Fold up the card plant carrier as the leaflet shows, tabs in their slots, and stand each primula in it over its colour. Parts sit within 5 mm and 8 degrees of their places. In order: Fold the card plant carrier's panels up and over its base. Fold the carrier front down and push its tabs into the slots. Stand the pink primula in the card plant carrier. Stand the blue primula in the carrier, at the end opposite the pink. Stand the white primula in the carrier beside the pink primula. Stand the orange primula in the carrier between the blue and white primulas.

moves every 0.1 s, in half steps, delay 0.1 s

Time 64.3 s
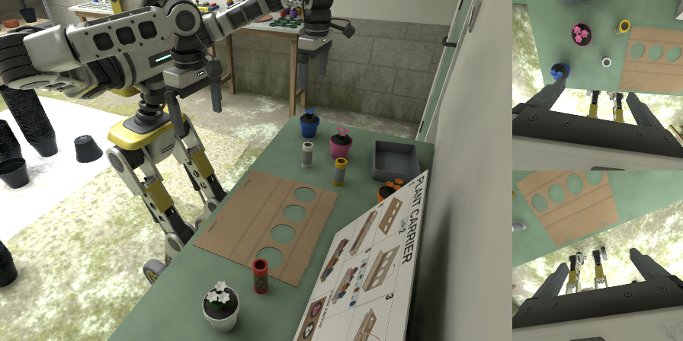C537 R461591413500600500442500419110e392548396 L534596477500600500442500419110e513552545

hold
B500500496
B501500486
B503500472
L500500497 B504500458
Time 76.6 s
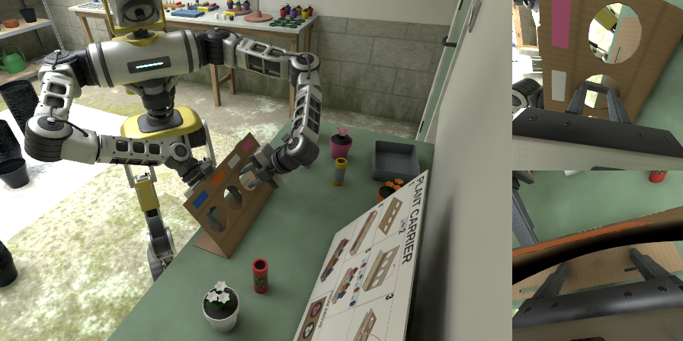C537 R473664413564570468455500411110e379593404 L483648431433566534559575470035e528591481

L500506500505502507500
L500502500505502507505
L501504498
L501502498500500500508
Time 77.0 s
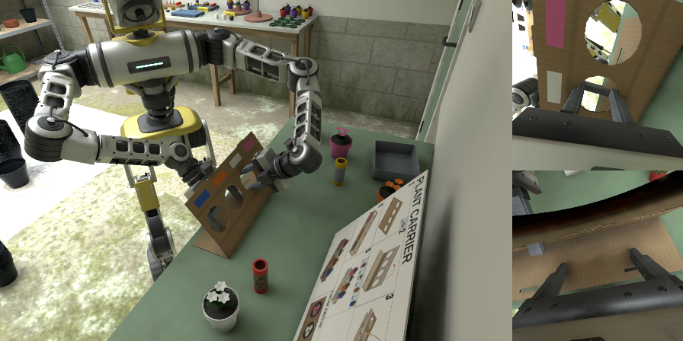C537 R473664413564570468455500410110e379593404 L482649431428559537553580473044e527593479

L501502498500500500500
hold
hold
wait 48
L509502492495498491500
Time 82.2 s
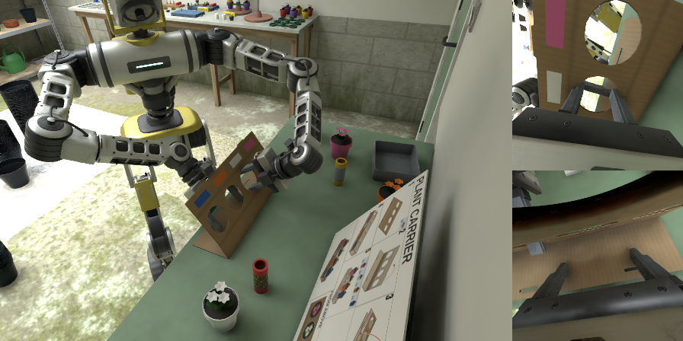C537 R473664413564570468455500411110e379593404 L483649431428559537553581473046e526594479

L520504485490496481500
L529510480486496476500
L535516480488496474500
L539522478488496477500
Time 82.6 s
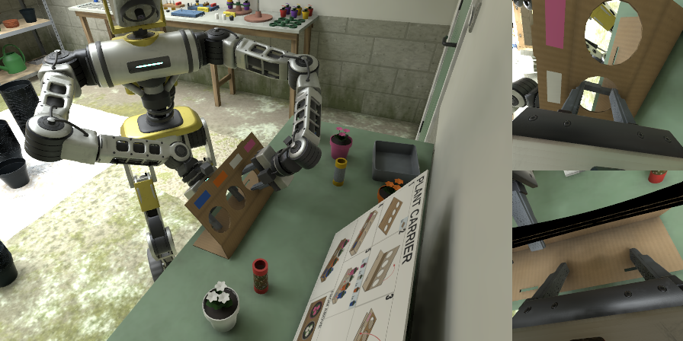C537 R473664413564570468455500411110e379593404 L484649430434567534560574470046e527591480

R495522503 L538528479491496480500
R492508504504500508500 L535536480491496485500
R484494507507498511500 L530538483
R471486520507498516500 L518532491
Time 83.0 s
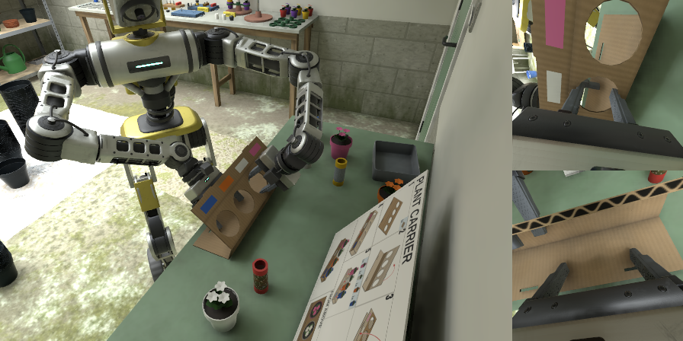C537 R473664413563571468455500411110e379593404 L491651427442576529568565466046e528589480

R459482531509498520500 L503524497499498494500
R449486541511498525500 L494520501496498489500
R449484541514500524500e503446500 L489520504492498481500e508482512
R464472535510500519500e507444504 L489522507489498475500
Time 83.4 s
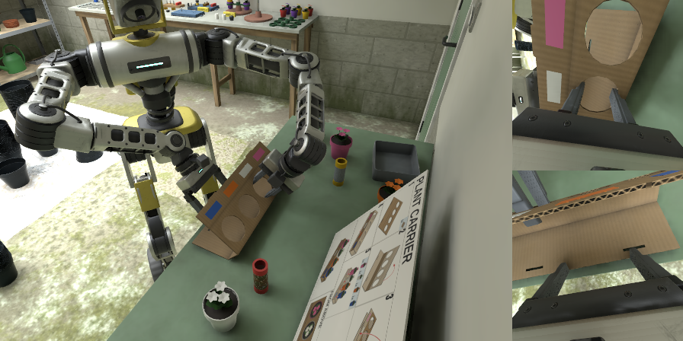C537 R466661418555579473456500410110e378584403 L493653426444578527570562465046e528589480

R484458526507500514500e505450504 L489522507488498474500
R497452516504500508500 L489524507487498471500
R507454511502500504500 L491524505487498471500
R518468497500500500500 L491524505488498474500
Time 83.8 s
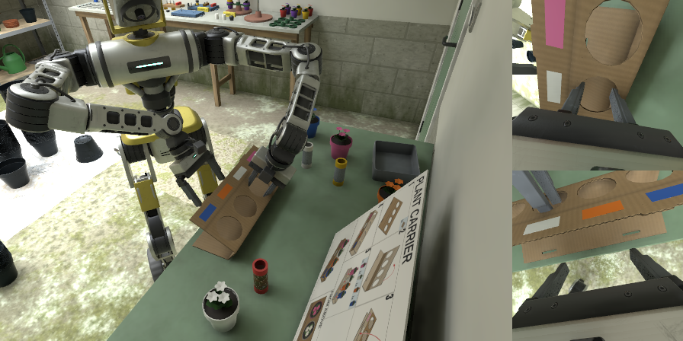C537 R459653426544587479456500410110e379573404 L491655427463591518581542459046e530584483

R525486489500500497500 L492524506488498474500
R519496490498500496500 L493524505491498477500
R508500496 L495522503492498481500
L497520503496498489500
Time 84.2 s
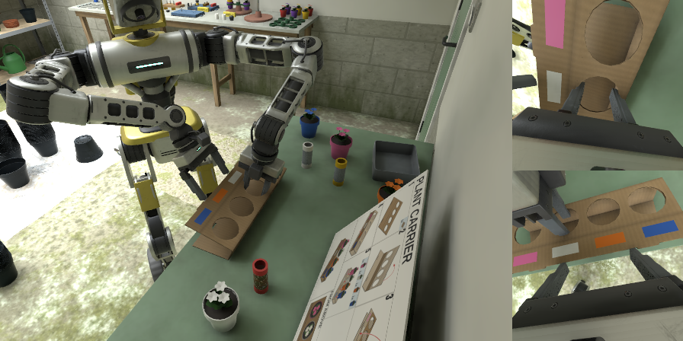C537 R463648425545587478456500410110e381571405 L489657427480598509587522457046e530580484

hold
hold
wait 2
R501502498
R503504497
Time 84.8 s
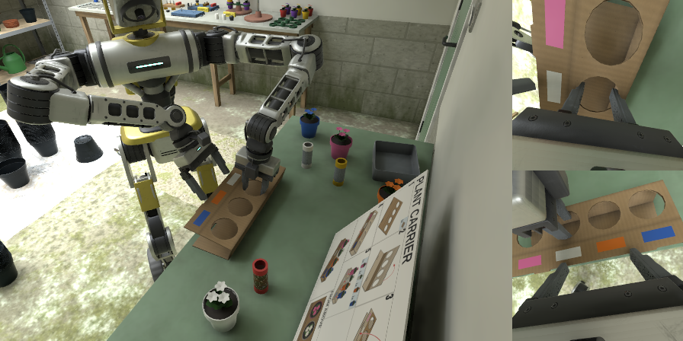C537 R463648425545586478456500410110e381571405 L489657428487599506589514456046e530579483

hold
hold
hold
R497520500 L499514502
R494538501500500497500 L496512502502500501500
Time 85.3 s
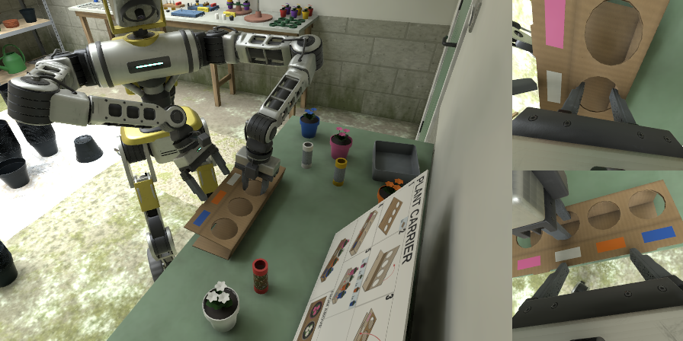C537 R463648424545586478456500410110e381571405 L489657428487599506589514456046e530579483

R496540499498500496500 L493510502
R497536497498500496500 L492508504
R501536496498500496500 L489506504
R504534495498502496500 L488504505
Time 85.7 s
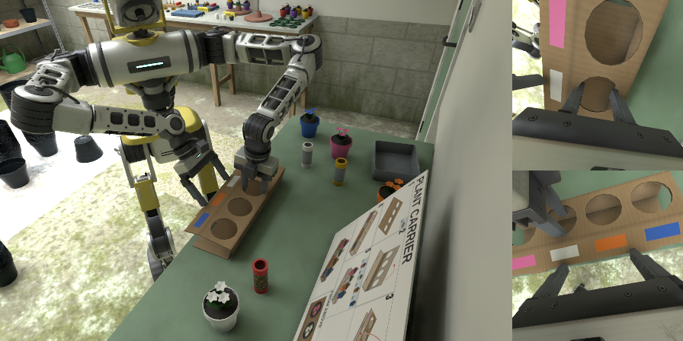C537 R463654425548584476456500410110e380576404 L488658428490599504589511456046e530579483

R505532494497502495500 L485504506
R509528492498500493500 L484504507
R512524492498500493500 L484506507
R516522490497502495500 L484506507505500509500
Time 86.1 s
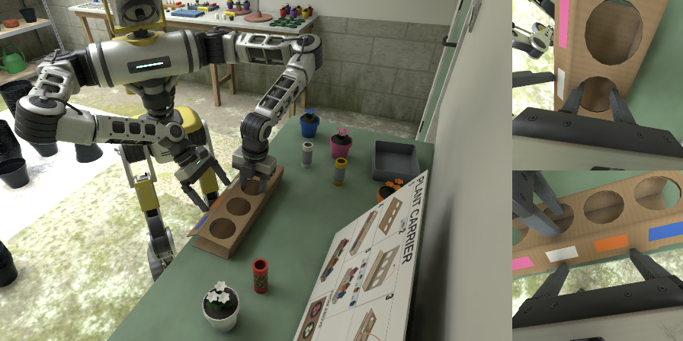C537 R463659424552581475456500410110e380582404 L487658428491600504589510456046e529578483

R517518488498502496500 L482506509
R517514488498502496500 L482508509
R517508488498502493500 L484508507
R517506488 L484508507
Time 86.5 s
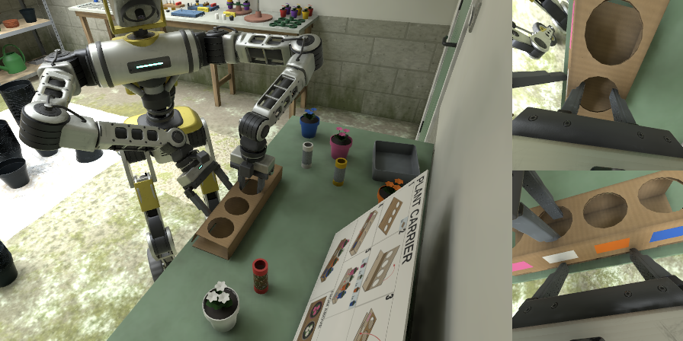C537 R465662423555579473456500410110e381586404 L486658429491600504589510456046e529578482

R515504489498502496500
R513502490
hold
hold
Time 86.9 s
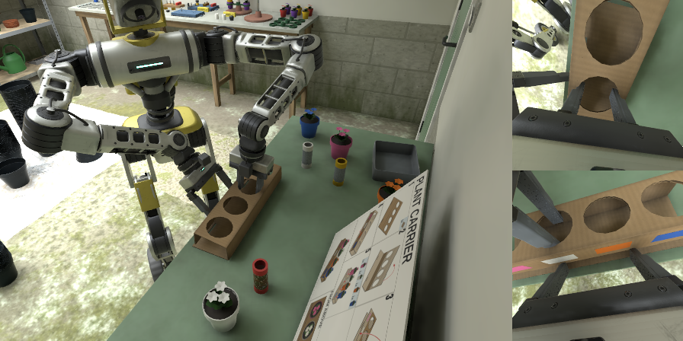C537 R467663422557578473456500410110e381587404 L485657429490599504589511456046e529579482

hold
hold
R508500494 L493512505502500501500
R508502494 L495514503500500497500
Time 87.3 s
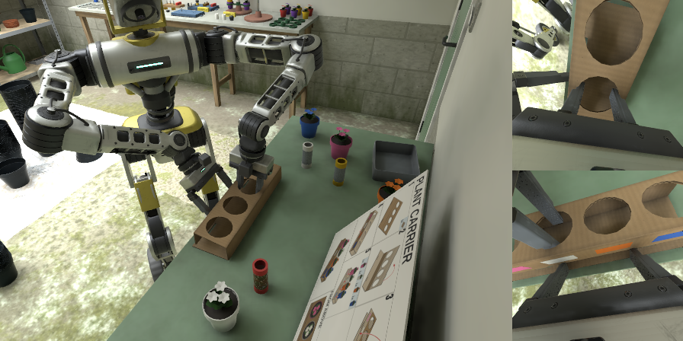C537 R467663422557578473456500410110e381587404 L485657429490599505589511456046e529579482

R508504494 L496514502498500493500
L496516502498500493500e495496491
L497516503498500496500e497496495
R505500494 L496514505501500498500
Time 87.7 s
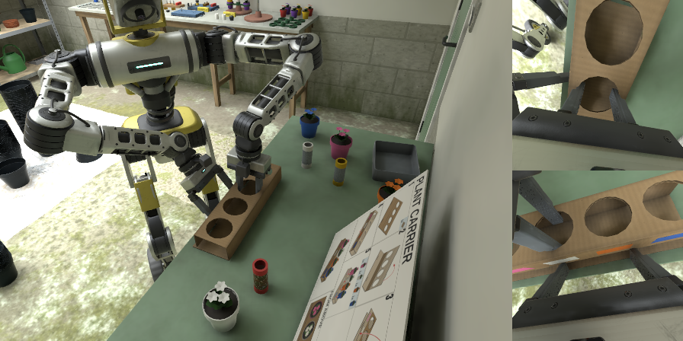C537 R468664422557577473457500410110e381588404 L485658429497600501590503456046e529577481

L497516503501502498500
L497518503501502498500
R506498492498502496500 L497520503500502497500
L497522503498502493500
